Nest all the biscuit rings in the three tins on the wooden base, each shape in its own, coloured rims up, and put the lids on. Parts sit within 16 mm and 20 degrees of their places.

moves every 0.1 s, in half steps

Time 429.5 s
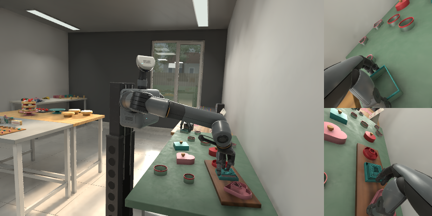C507 R572592452500600499560501580064t517507623i527587625m506587625r487540566e480519447 L566611715500600500417500556080t517501624i528404625m506404624r487460567e476564680

R420512538502448500500e465494489 Lt500492501i500504501m500504500r500500498
R418514540502446502500e467496492 Lt500482501i500507501m500508500r500500497
R418514542502444502500 Lt501478501i499510501m500510500
R418512542502444502500 L500496500m500510500r500500497
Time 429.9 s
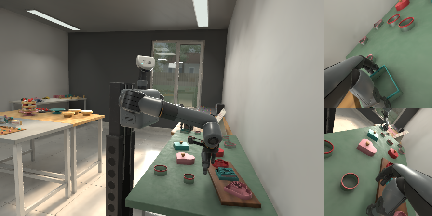C507 R555595460500600499523501597064t517506623i527588625m506587625r487540566e472518445 L566611715500600500417500556077t517498624i528405625m506405625r487460564e476564680

R420516542502446500500 L500480500t501480500i499511501m500511500r500500497
R425522536502450500500 L501458496r500500497
R444528525500464502500e488498498 L507430479500504500500t502480500r500500497
R468532514500480502500 L516416456500508500500r500500497
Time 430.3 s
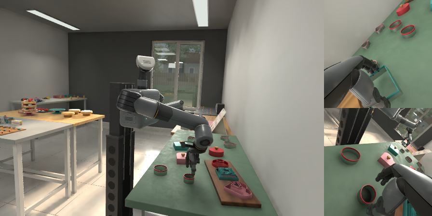C507 R541601467500600499492501600064t517506623i527588625m506587625r487540566e467518444 L567600712500600500418500557076t517498624i528406625m506405625r487460560e475561682

R487522506 L531438419500512500500e499482508
R498510502502496500500 L543470391500514502500i499510501r500499498
L548490379500516502500
L549498377498516500500
